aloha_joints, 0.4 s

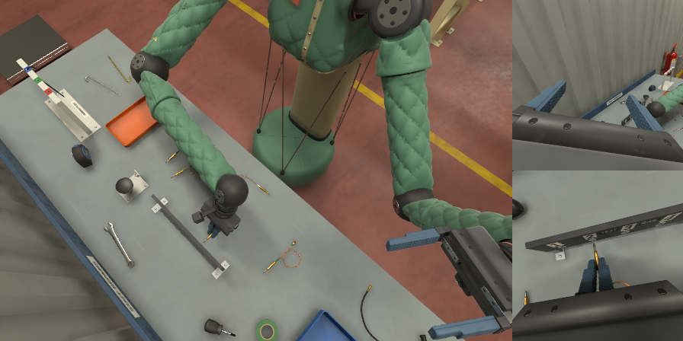R joints 66 6 -83 90 -142 89 81, 785 230 57, 48 0 -88, 0 -100 0, 6. L joints 30 41 35 113 89 -83 139, 662 596 546, 80 -59 -7, -57 -73 -37, 110. Torso joints 741. Camera 825 448 974, -28 -27 -92, -69 72 0
[0.527, 0.717, 0.603, 1.970, 1.561, -1.444, 2.430, 1.00, 1.158, 0.108, -1.447, 1.570, -2.483, 1.554, 1.411, 0.06, 0.741]

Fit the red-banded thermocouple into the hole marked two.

[0.527, 0.717, 0.604, 1.969, 1.561, -1.445, 2.430, 1.00, 1.161, 0.104, -1.445, 1.551, -2.477, 1.548, 1.398, 0.00, 0.741]
